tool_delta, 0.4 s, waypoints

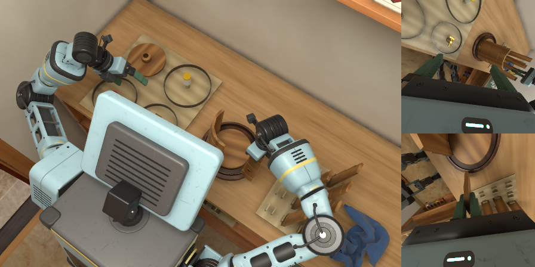R 193 1156 380, -4 100 -4, 73 6 68, 10. L -233 1076 616, 49 87 -3, 84 -48 -27, 110. Base. Camera 2292, 0 93 37, 100 0 0

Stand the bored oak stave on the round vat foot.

R553476503499497438491 L500500500 B500500500
